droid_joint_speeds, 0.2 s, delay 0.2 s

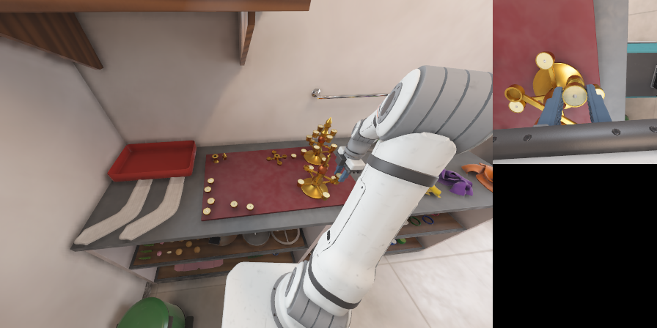R joints 29 21 109 0 50 56, 484 -237 158, 0 0 -100, -100 -8 0, 30. Torso joints 457. Base. Camera 5 152 691, 71 2 -70, 3 -100 0

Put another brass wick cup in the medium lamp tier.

[0.00, 0.05, 0.04, 0.00, -0.09, 0.00, 1.00, 0.000, 0.000, 0.000, 0.00]
